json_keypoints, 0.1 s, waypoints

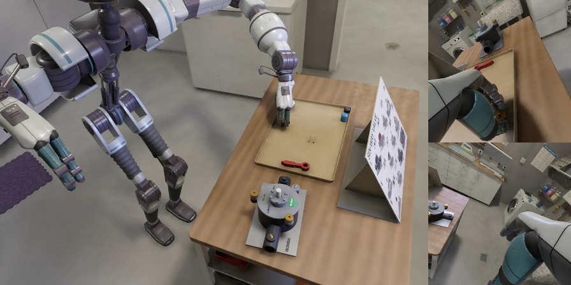R 496 -455 1293, 0 0 -100, 100 0 0, 119, tips 21 -14 152, 30 130 154, 6 130 155. L 554 394 825, 0 0 -100, -64 77 0, 18, tips 22 -37 153, 33 -75 154, 9 -75 154. Base. Camera 1124 -569 1795, -52 49 -69, 76 64 -12
{"right": {"points": [495.5, -455.1, 1413.2, 426.1, -455.1, 1293.1, 565.1, -455.1, 1293.3], "thumb": [21.3, -13.6, 151.9], "index": [29.9, 129.6, 153.6], "middle": [5.8, 130.3, 154.5]}, "left": {"points": [554.8, 394.4, 944.8, 542.1, 408.5, 824.8, 566.3, 379.7, 824.8], "thumb": [21.6, -37.2, 153.3], "index": [33.4, -75.3, 154.4], "middle": [8.8, -75.0, 154.4]}, "base": [0.0, 0.0, 0.000]}

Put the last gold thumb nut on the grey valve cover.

{"right": {"points": [496.2, -455.6, 1413.3, 426.7, -455.7, 1293.3, 565.7, -455.6, 1293.4]}, "left": {"points": [554.8, 394.4, 948.8, 546.8, 402.9, 828.8, 561.6, 385.3, 828.8], "thumb": [21.6, -45.6, 151.2], "index": [32.6, -71.8, 153.4], "middle": [8.7, -70.5, 153.0]}, "base": [0.9, -0.4, 0.000]}
